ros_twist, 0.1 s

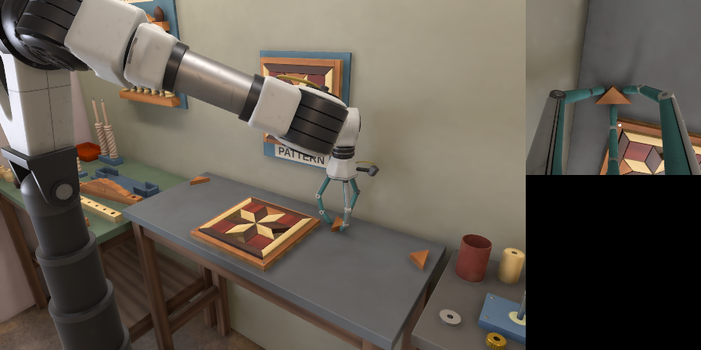R 577 -384 17, 0 0 -100, -96 27 0, 42, tips 0 -27 199, 24 14 200, -24 14 200. Base. Camera -253 -787 563, 71 58 -40, 62 -78 -4

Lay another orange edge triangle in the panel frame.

twist: {linear: {x: 0.000, y: 0.000, z: 0.000}, angular: {x: 0.00, y: 0.00, z: 0.00}}
gripper: {position: 0.033}
thumb: {thumb_x: 0.000, thumb_y: 0.000, thumb_z: 0.000}
index: {index_x: 0.000, index_y: 0.000, index_z: 0.000}
middle: {middle_x: 0.000, middle_y: 0.000, middle_z: 0.000}
cmd_vel: {linear: {x: 0.000, y: 0.000}, angular: {z: 0.00}}
